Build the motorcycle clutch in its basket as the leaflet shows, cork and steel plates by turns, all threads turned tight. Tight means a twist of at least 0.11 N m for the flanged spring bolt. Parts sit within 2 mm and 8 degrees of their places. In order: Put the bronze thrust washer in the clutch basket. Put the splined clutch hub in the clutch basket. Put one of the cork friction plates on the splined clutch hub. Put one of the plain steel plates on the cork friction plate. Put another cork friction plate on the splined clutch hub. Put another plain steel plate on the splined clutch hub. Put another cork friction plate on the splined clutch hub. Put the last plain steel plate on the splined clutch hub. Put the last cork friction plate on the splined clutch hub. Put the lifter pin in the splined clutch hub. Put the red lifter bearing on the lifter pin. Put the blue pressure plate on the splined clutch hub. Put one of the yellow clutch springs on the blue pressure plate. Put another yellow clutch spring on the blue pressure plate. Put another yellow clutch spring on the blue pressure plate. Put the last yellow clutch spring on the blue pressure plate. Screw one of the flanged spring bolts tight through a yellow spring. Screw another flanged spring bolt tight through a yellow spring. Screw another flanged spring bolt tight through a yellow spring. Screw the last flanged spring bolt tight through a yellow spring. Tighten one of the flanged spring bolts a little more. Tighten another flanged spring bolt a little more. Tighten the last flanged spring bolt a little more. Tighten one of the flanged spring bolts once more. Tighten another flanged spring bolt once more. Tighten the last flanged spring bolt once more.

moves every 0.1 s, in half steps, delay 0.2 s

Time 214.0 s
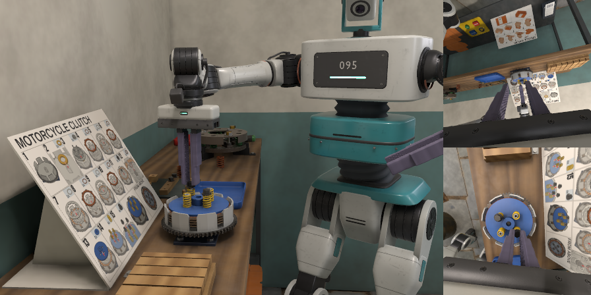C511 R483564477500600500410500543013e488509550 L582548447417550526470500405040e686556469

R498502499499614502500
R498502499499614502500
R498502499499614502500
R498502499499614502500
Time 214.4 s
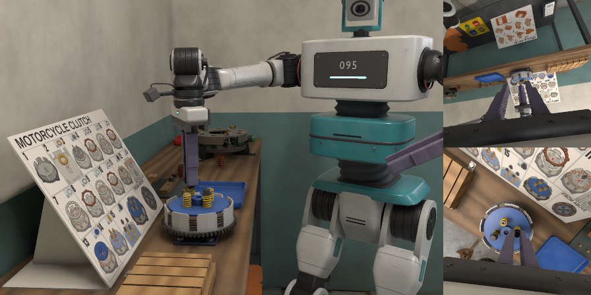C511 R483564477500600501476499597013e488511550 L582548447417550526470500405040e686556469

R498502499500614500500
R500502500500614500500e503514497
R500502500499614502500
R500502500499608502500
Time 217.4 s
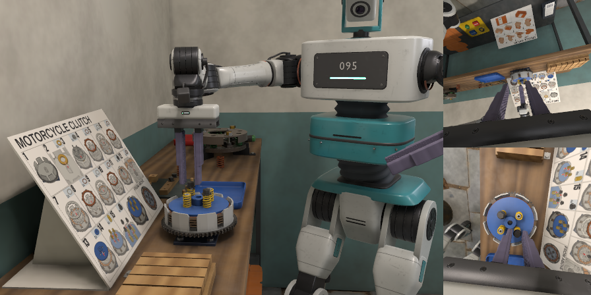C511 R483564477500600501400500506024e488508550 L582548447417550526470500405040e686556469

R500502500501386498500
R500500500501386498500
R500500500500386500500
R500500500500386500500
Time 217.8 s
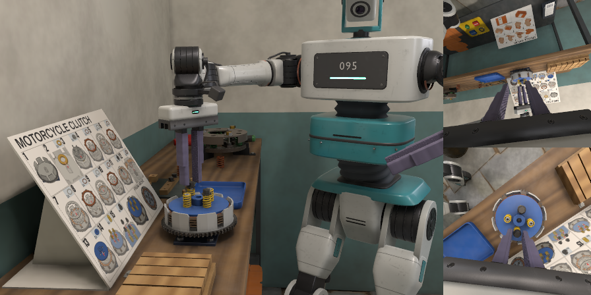C511 R483563477500600500431500427024e488507551 L582548447417550526470500405040e686556469

R500502500500388500500
R500502500500388500500
R497502501502394501476
R498500499502434501500
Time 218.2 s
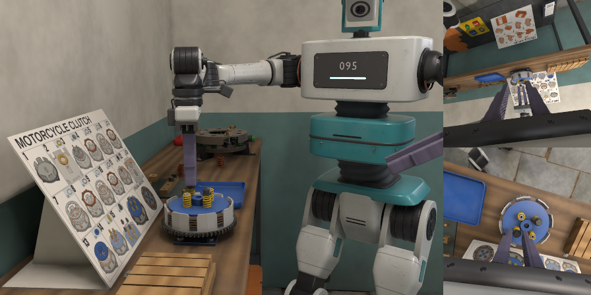C511 R483564477500600500511500401024e487507551 L582548447417550526470500405040e686556469

hold
R502500501500498500500
hold
hold
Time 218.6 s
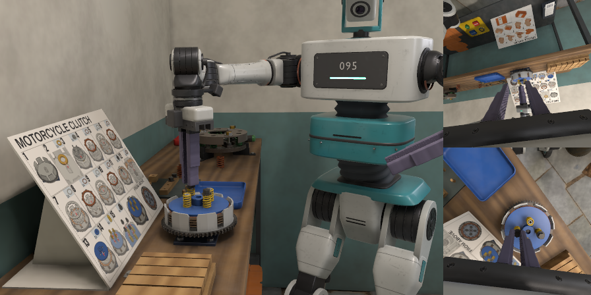C511 R483564477499600500558501419013e488506551 L582548447417550526470500405040e686556469

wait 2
R502500501500548500500
R502500501500596500500
R502502501500612500500
R500502500498614499500
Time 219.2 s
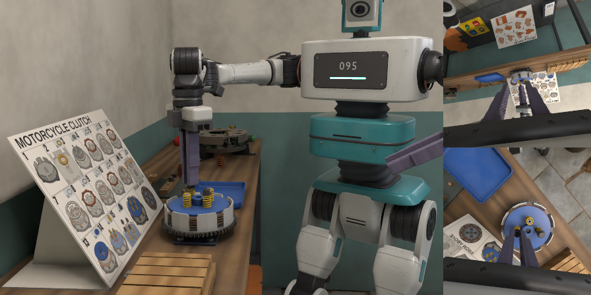C511 R483564477499600500546501411013e488506551 L582548447417550526470500405040e686556469

R502502501498614499500
R503502499500614500500
R501502498500612500500
R501502498499612502500
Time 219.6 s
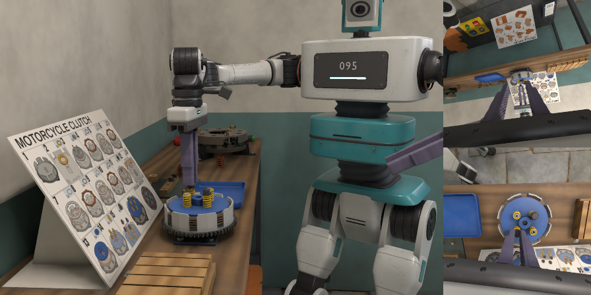C511 R483564477500600500472500404013e488507551 L582548447417550526470500405040e686556469

R501502498499614502500
R501502498497614501500
R501502498497614501500
R501502498498612499500e502514496
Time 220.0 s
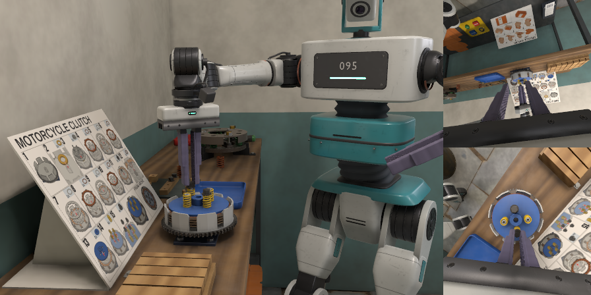C511 R483564477499600501405500470013e488508550 L582548447417550526470500405040e686556469

R501502498498612499500
R501502498499614502500
R501502498499614502500
R498502499500614500500
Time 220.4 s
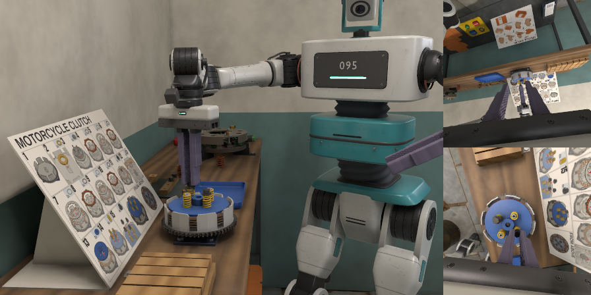C511 R483564477500600500415500553013e488510550 L582548447417550526470500405040e686556469

R498502499500612500500
R498502499499612502500
R498502499499614502500
R500502500499614502500
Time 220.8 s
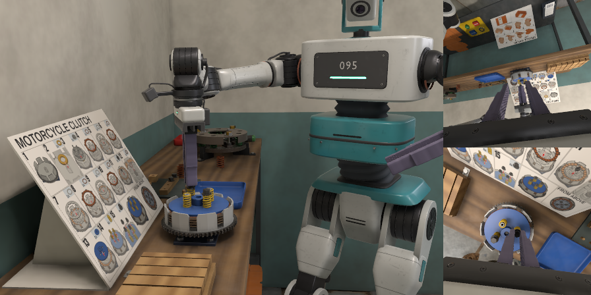C511 R483564477500600501486499599013e488511550 L582548447417550526470500405040e686556469

R500502500499614502500
R500502500500614500500
R500502500498612499500
R500502500500604500511e505518498
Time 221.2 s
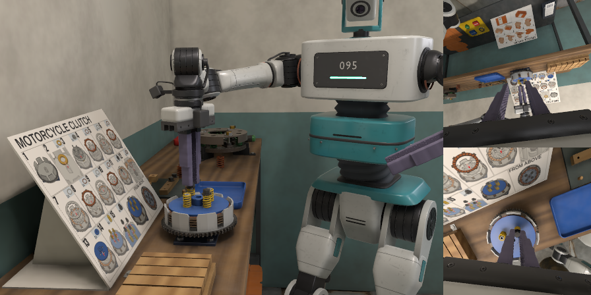C511 R483564477499600500567500574013e489512550 L582548447417550526470500405040e686556469

R499502502500566500500
hold
hold
R500502500500500500500
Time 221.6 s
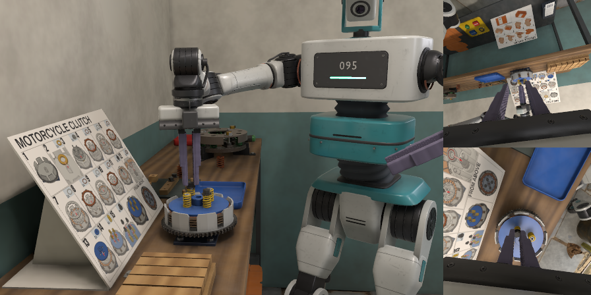C511 R483564477499600500599501512013e489515549 L582548447417550526470500405040e686556469

hold
hold
R500498500
hold
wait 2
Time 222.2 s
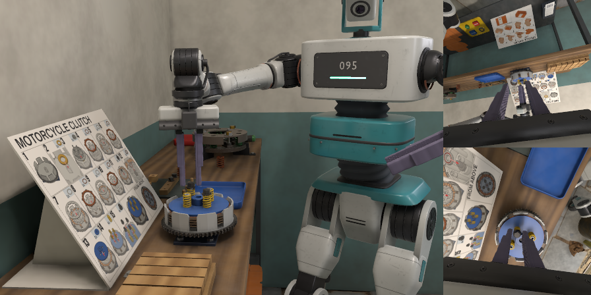C511 R483564477499600500599501511024e489515549 L582548447417550526470500405040e686556469

R500498500500452500500
R500496500500402500500
R500496500500388500500
R500500500500388500500
R500502500501386498500
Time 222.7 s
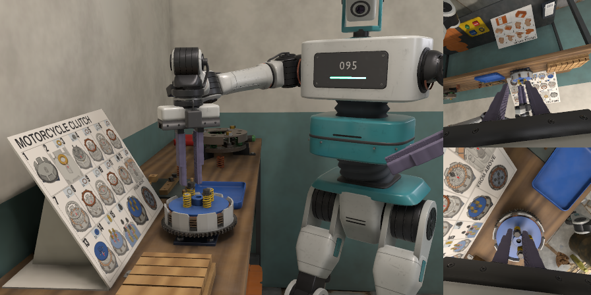C511 R483564477499600500589500546024e489514549 L582548447417550526470500405040e686556469

R500500500502386501500
R500498500500386500500
R500500500500386500500
R498500499500388500500
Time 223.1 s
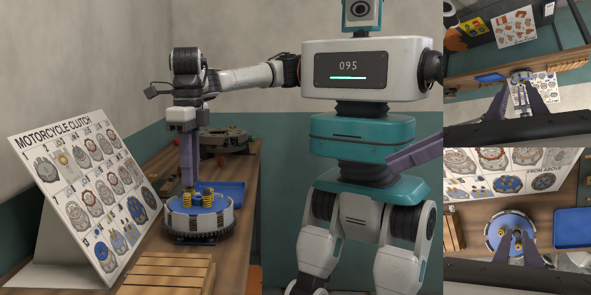C511 R483564477500600500533500594024e489512550 L582548447417550526470500405040e686556469

R500500500500388500500
R500500500500386500500
R500500500500386500500
R500500500501388498500
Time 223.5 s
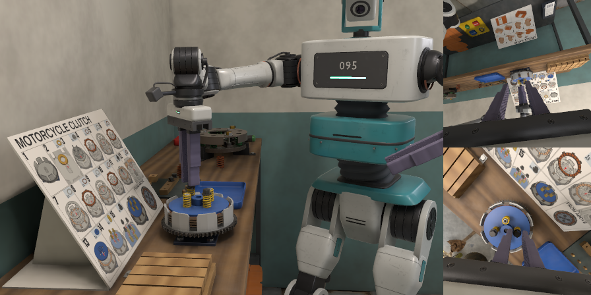C511 R483564477499600500440500580024e488510550 L582548447417550526470500405040e686556469

R500500500501388498500
R500500500500386500500
R500500500500386500500
R500500500500386500500
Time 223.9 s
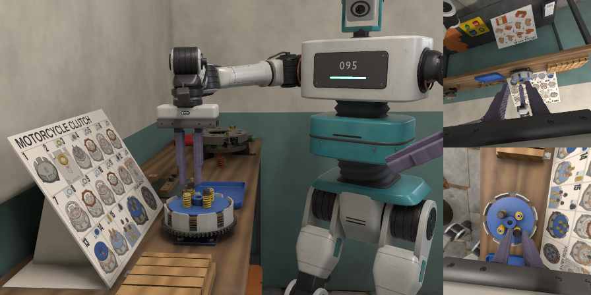C511 R483564477500600500400500506024e488509550 L582548447417550526470500405040e686556469

R500500500500386500500
R500500500500388500500
R500500500500388500500
R500502500502386501500
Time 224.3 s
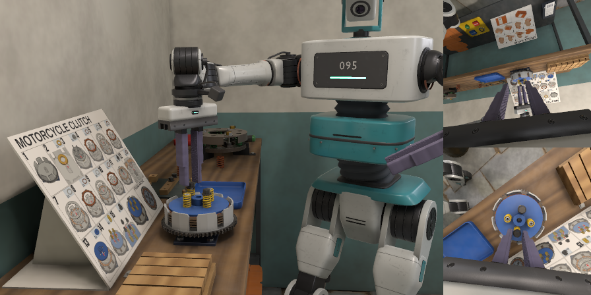C511 R483564477500600500432500427024e488508551 L582548447417550526470500405040e686556469

R500502500502386501500
R500502500501388498500
R500502500501396498476
R500500500500434500500
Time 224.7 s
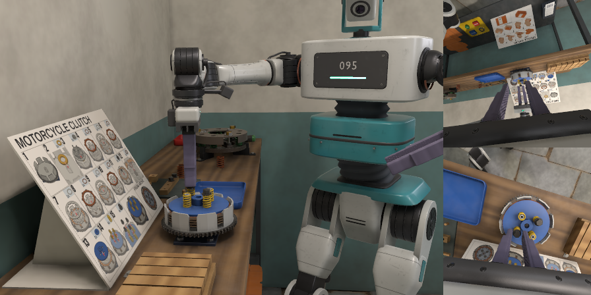C511 R483564477499600500512500401024e488507551 L582548447417550526470500405040e686556469

R500500500
hold
R500500500500500500500
hold
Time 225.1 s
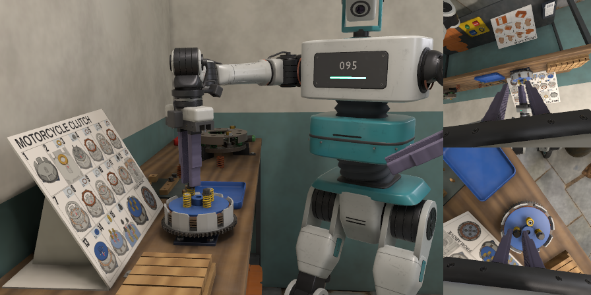C511 R483564477500600500559500419024e487506551 L582548447417550526470500405040e686556469

hold
hold
R500500500500548500500
R500500500500598500500
R500500500500612500500
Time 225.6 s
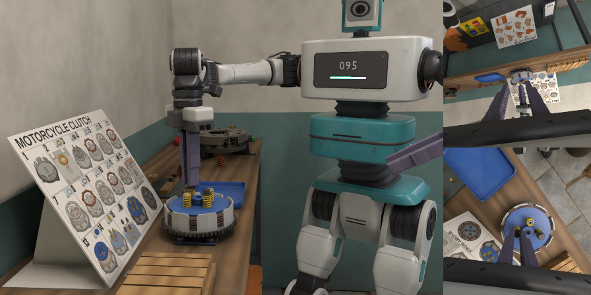C511 R483564477500600500559500419013e487506551 L582548447417550526470500405040e686556469

R500500500500612500500
R500500500499614502500e502512496
R500500500499614502500
R500500500500614500500
